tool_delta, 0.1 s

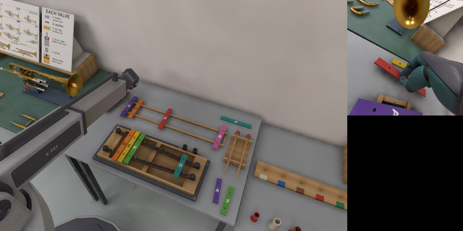R -309 968 927, -4 100 -5, -82 -1 57, 4, tips 15 40 120, 22 55 121, 6 63 122, -8 28 64, -17 31 56. Base. Camera 1000, 0 76 65, 100 -1 0

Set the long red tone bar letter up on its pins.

R504496496500500500496t501506498i500500500m500494498r500500499l500500501
